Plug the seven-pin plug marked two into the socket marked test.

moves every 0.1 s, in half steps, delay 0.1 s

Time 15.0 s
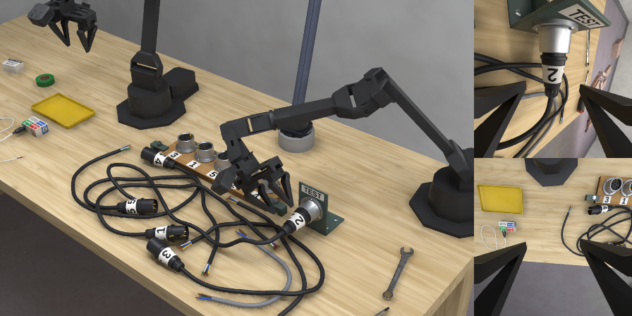C535 R386691652501600501584500446066 L512742548556573462555432451066

L486422488534500547500
L487432489527500540500
L491442491518500531500
hold
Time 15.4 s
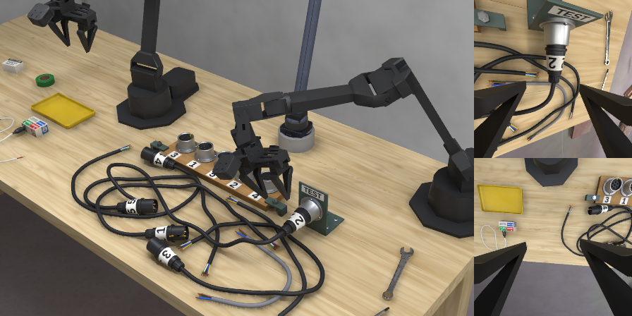C535 R386691652501600501584500446066 L510734547538590479568458440066

L498464497505502514500
hold
hold
L502470496
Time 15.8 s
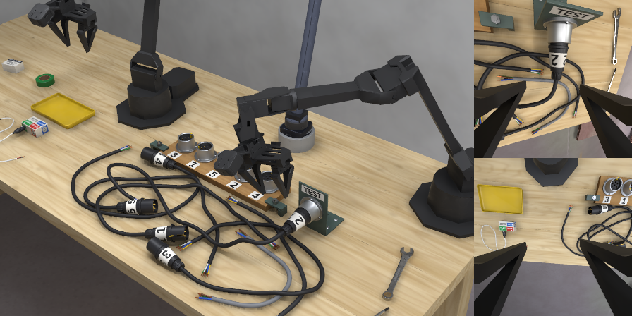C535 R386691652501600501584500446066 L509733546532593484570465438066

hold
hold
hold
hold
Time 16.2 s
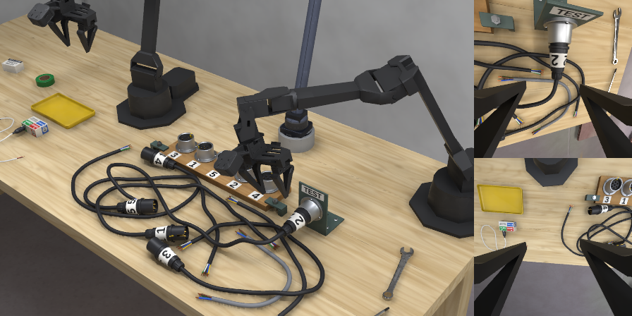C535 R386691652501600501584500446066 L509733546532593484570465438066

hold
hold
hold
hold
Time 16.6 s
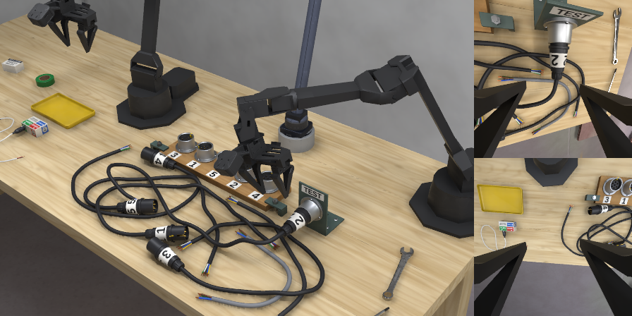C535 R386691652501600501584500446066 L509733546532593484570465438066

done
